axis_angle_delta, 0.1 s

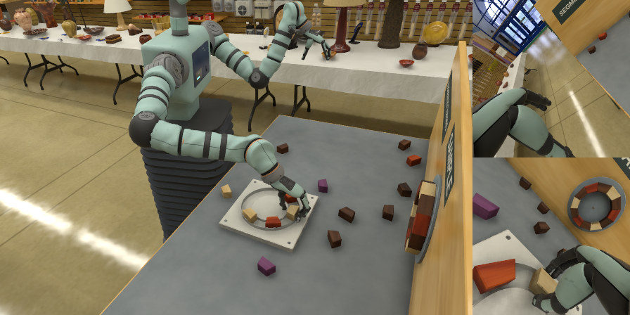R 500 -508 43, 0 0 -100, 96 -27 0, 37, tips 12 15 104, 18 64 105, 3 64 105. L 520 209 238, 0 0 -100, -100 0 0, 81, tips 13 10 103, 18 -89 104, 3 -90 105. Base. Camera 551 -1176 676, -24 79 -56, 97 24 -8

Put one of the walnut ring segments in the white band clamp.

right position: 0.0 0.0 0.0; gripper: 4.2; thumb: 0.0 -0.4 0.0; index: 0.0 0.2 0.0; middle: 0.0 0.2 0.0
left position: 0.0 0.0 0.0; rotation: -1.00 0.09 0.01 0.1
base: 0.0 0.0 0.0
